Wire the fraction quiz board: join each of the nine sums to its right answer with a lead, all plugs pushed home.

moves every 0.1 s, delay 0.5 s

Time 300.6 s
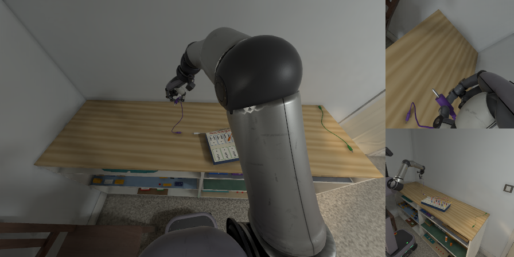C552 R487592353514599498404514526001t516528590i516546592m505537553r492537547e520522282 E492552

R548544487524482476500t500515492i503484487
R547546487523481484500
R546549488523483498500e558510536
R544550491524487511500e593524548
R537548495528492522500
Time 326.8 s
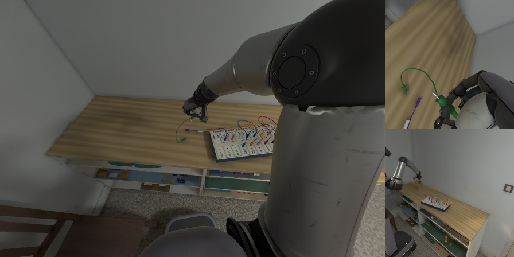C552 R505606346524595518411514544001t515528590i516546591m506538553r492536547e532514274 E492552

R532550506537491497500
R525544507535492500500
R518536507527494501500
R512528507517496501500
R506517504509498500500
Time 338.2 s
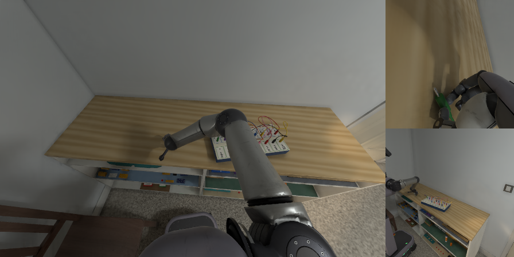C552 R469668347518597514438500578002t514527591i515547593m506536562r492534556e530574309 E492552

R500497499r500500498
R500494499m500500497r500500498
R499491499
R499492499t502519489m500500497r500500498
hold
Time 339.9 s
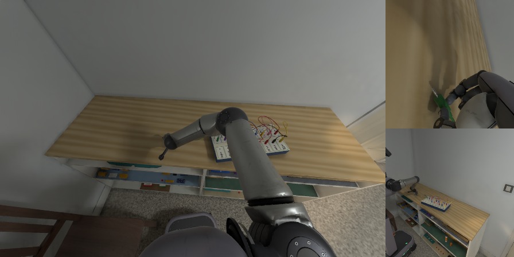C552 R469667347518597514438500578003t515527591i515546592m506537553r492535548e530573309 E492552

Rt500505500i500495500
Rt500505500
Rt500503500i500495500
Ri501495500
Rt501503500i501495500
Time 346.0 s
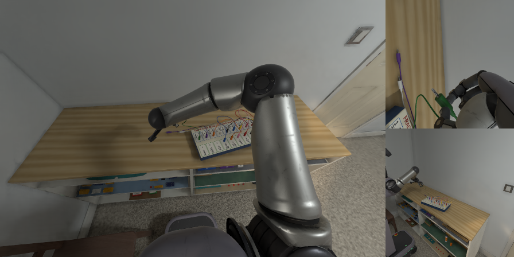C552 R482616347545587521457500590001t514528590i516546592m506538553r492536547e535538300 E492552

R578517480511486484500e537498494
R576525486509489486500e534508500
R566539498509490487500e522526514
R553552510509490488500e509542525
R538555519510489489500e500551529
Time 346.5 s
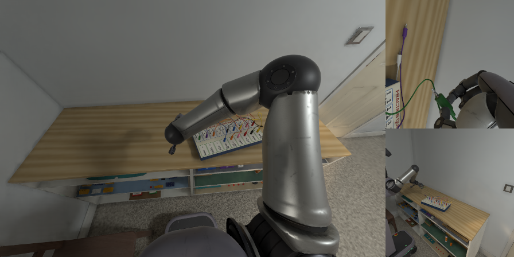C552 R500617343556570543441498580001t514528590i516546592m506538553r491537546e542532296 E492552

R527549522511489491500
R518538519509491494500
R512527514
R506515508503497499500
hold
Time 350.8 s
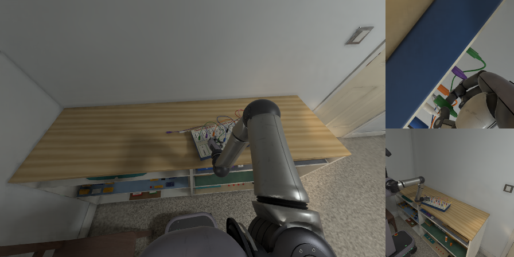C552 R537651346557528577420500559002t515528590i516546591m506538553r491537546e548565309 E492552

R501508498
R501508498
hold
hold
hold
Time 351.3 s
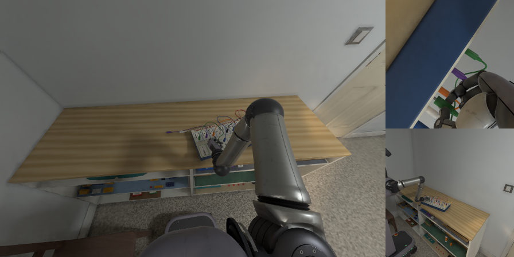C552 R537653346555535576420499559002t514528590i516546591m506538553r491537546e549564309 E492552

R500502499t501508497i502491494
R499499498t501500500i500499500
R495497493t500498500i500501500e500497500
R490494487t501497500i500502500e499497500
R486490482t500496499i500503499e496496500
R485486480t500493501i499510500m500499502r500499502e496495499
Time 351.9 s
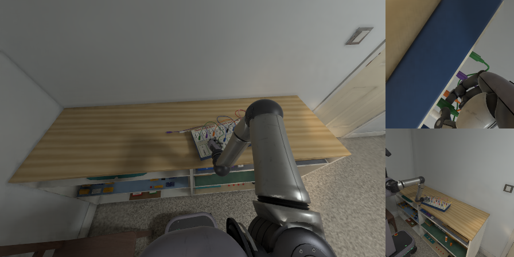C552 R537654346555535575420499559002t514528590i516546591m506538553r491537546e550565309 E492552

R486480484499501500500t500496500m500500505r501498505
R488471490498502502500m500500505r501498506
R488456494497504505500m500500505r500498506
R486441495497505508500m499499504r500499504e518445480
R483428498498506512500m499499504r500500503e524439470
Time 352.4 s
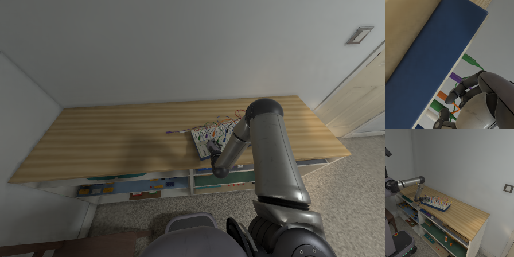C552 R534653342555536575420500559006t514525590i515548592m506538553r491537546e549564308 E492552

R480423501500506514500e527440464
R473424508502506516500m500500502e523450464
R464431516503504517500
R451449526501503518500t500500501
R440468533498503518500
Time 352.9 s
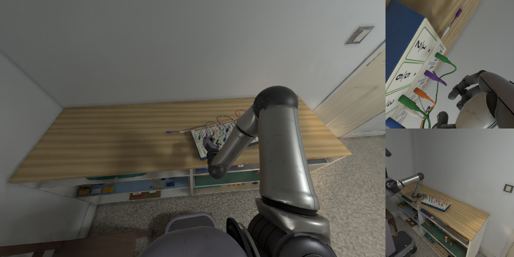C552 R529638338556541572422498562014t514521590i514557592m506537559r491534554e551551305 E492552

R432488538494504518500
R428502540490505519500e463519522
R430517539486507520500e461530526
R434529537483509522500e461539527
R442543534481512523500e462548526
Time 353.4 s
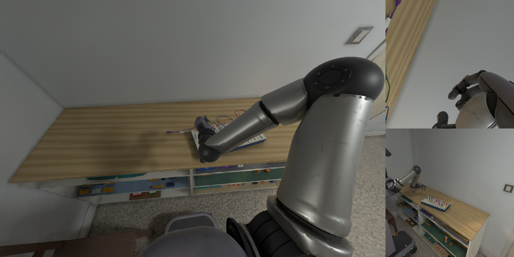C552 R516610343550553568430480568013t514521590i514558592m505537562r492534555e558531293 E492552

R449555530478514524500
R460566525476517525500
R470571520475519525500
R480569516476520525500
R486561512479520523500
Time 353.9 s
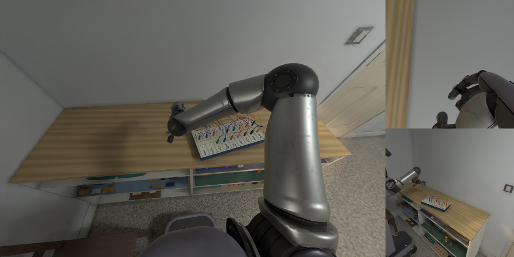C552 R488612358539575554443473578014t514521591i514558592m505537562r492534555e543539300 E492552

R490550508485516518500
R493539505490511512500
R495524502
R498512501
R499504500500501501500
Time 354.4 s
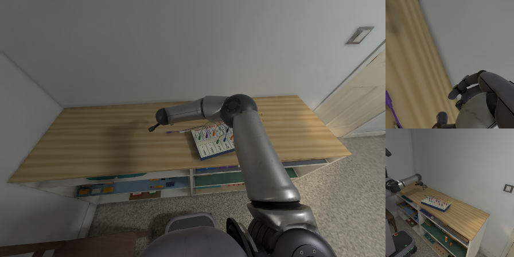C552 R470638368516597516473489596014t514521591i514558592m505537562r492534555e531563308 E492552

hold
hold
hold
hold
hold
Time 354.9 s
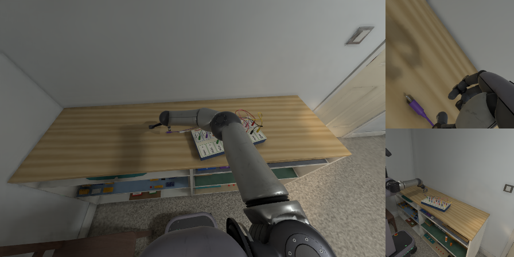C552 R467653370500600500489500599014t514521591i514558592m505537562r492534555e526576308 E492552

R501499499
hold
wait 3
R497508499
R495518499
R493530499500501500500
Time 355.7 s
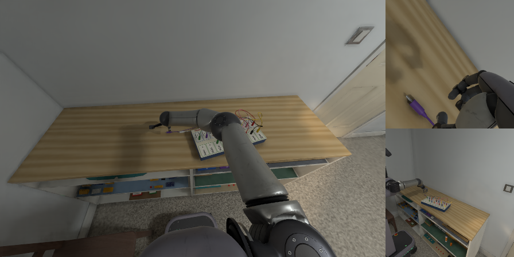C552 R467654370500600500490500599014t514521591i514558592m505537562r492534555e526577308 E492552

R493536500
R495534499
R497526499
R499516499
R500508499t500504500i500496500
R500503500t500505500i500495500
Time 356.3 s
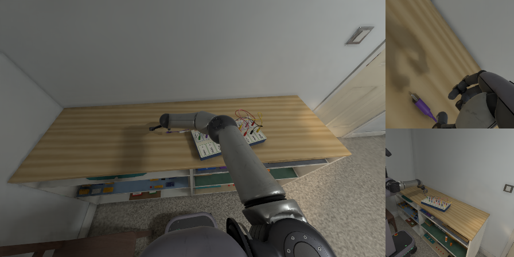C552 R466659370500600500490500599014t514521591i514558592m505537562r492534555e524581308 E492552

R500502499i500495500
R500500499i501495500
Ri501495500
R500498499t500502499i500495500
R500497499t500502500i500495500
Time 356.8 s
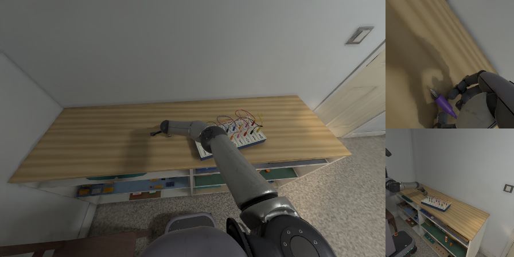C552 R465669370500600500491500600013t514522591i514557592m505537562r492534555e519589305 E492552

R500493499t500501500i500499500
R500489499t501505497i501494496m500500499r500500499
R500490499t502511493i503489492m500500497r500500497
Rt502516490i503485489
Rt502515492i503486491m500500497
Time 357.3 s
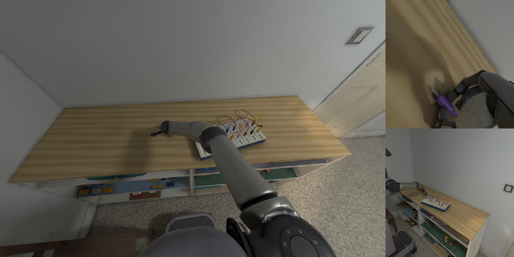C552 R465669370500600500491500600004t514526591i515549592m505537562r492534555e519589305 E492552

Rt502515492i503485491m500500497r500500498
Rt502515493r500500498
Rm500500497r500500498
R499494499r500500498
R499485499
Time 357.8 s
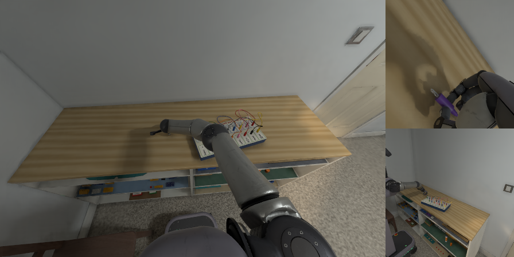C552 R465667370500600500490500600001t515528589i516547590m505537560r492534553e520587306 E492552

R499475495i503485490m500500498r500501498
R498468486500498500500e517474508
R496472475500496500500
R494482464500495500500m500501498r500501498
R494498461500494500500
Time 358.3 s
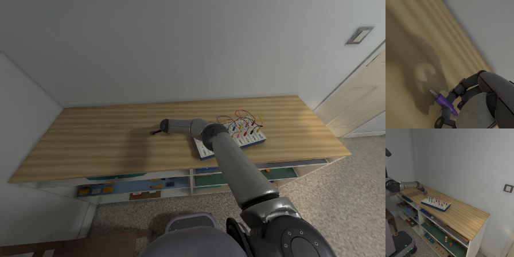C552 R465666370500600500491500600000t514529589i516547591m505537556r492534550e520587306 E492552

R495515464500494500500
R496526474500495500500
R498529485
R499526493
R499521497500499500500
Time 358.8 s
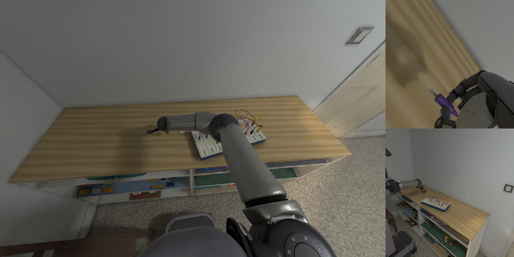C552 R463656364500600500487500599000t514529589i516547591m505537554r492535548e526577308 E492552

R499515499
R500508499
Rt501508496i502492495
Rt500500499i500499500
Rt500498500i499501500
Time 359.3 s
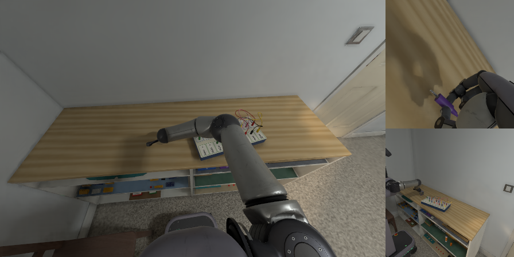C552 R462665354500600500481500598001t514529589i516547591m505538552r492536547e526579308 E492552

Rt500497500i499502500
Rt500497500i499503499
Rt500492500i499510499m500499502r500499502
Rt499491501i498512500m500499505r500499504
Rt500495501i499509500m500500506r500500505
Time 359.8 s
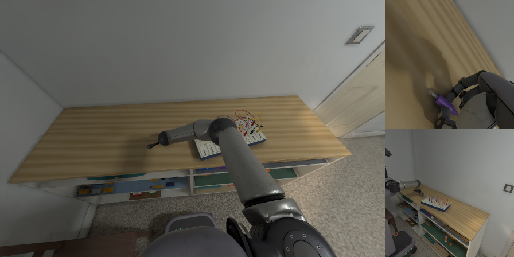C552 R462669354500600500481500598002t514528590i517547592m505538552r492536547e525582308 E492552

Rm500500505r500499505
Ri500501500m500500505r500499504
R500495500r500499504
R500486500m500500503
R501473501t500502500i500498500
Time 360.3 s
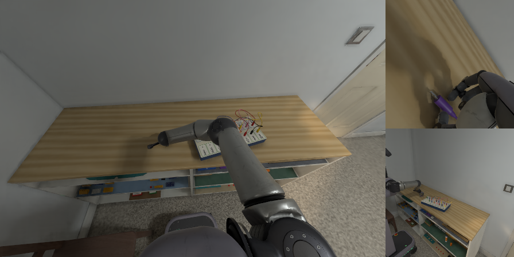C552 R462669354500600500481500598014t514520590i514557591m505537554r492535548e525582308 E492552

R504462502t501508498i501493498m500500499r500500499
R513462507500501500500t500503499i500498499m500499500r500499500
R523470515t501508497i501493497m500500498r500500498e524482504
R533481522t500499500i500499500m500500501r500500501
R539490526500502500500t500504499i501494499m500500499r500501499
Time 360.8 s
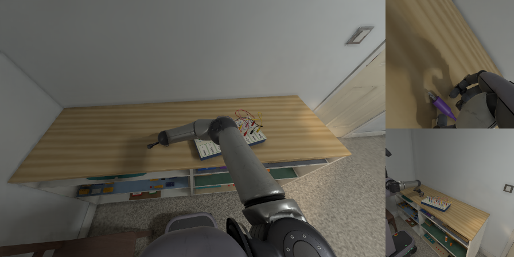C552 R462668354500600500481500598018t514518591i514561591m505537562r492534555e525581308 E492552

R542495528t499496502i499504502m500500502r500500501
R542498528500502499500t500496502i499504502m500500501
R538498525
R531499521
R522499514
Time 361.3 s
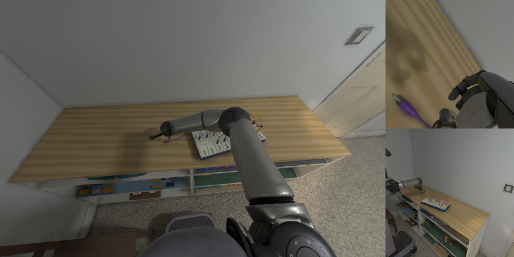C552 R469655358499600500481500598007t515525589i515554589m505537561r492534554e533572310 E492552

R512499507
hold
hold
hold
R496507499
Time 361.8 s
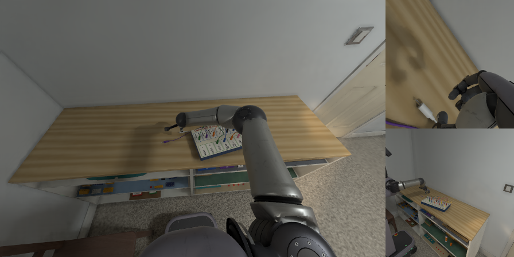C552 R485654369500600500484500599013t514521591i514558592m505536562r492534555e543571310 E492552

R493517498500501500500
R491528497
R491534498
R493532498
R496526499
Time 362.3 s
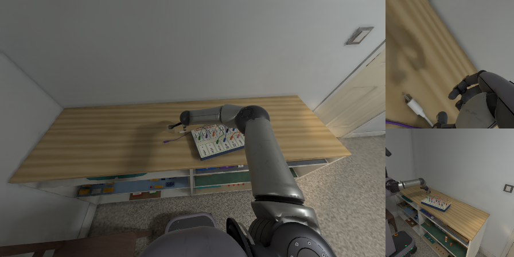C552 R488654372500600500484500599013t514521591i514558592m505536562r492534555e544571310 E492552

R499515499
hold
hold
hold
hold
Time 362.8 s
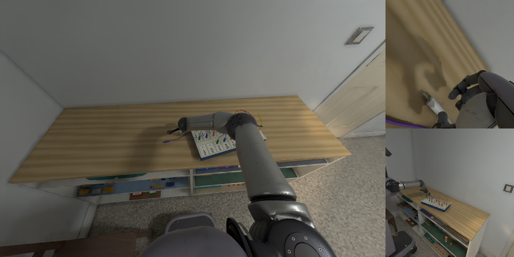C552 R485666371500600500484500599013t514521591i514558592m505536562r492534555e539579310 E492552

R499501499
R499502499t500505500i500496500
R499503499i500495500
Ri501495500
Ri501495500
R500499499t500501500i501495500
R500498499t500502500i500495500e504503500
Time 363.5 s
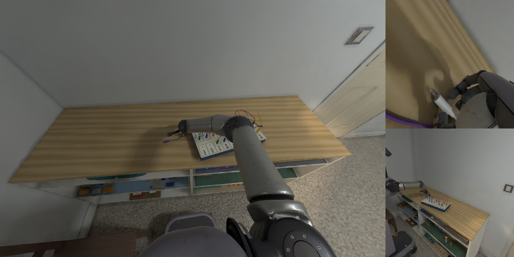C552 R485669371500600500485500599013t514521591i514558592m505536562r492534555e537582309 E492552

R500497499t500502500i500495500e504501500
R500493499t500499500i500499500
R500489499t500505496i501494496m500500499r500500499
R499490499t502512493i503489492m500500497r500500498
Rt502517490i503485489
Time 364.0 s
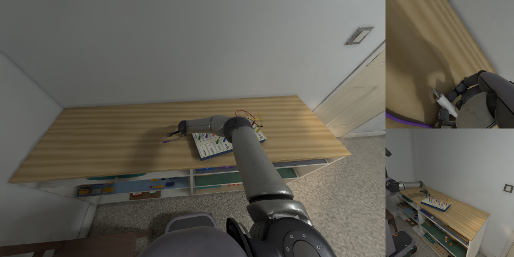C552 R485670371500600500484500599005t514526591i515551592m505536562r492534555e537582309 E492552

Rt502515492i503486491m500500497r500500498
Rt502516492i503485492m500500497r500500498
Rr500500498
R500499499i503485491m500500497r500500498
R501493498500499499500r500500498
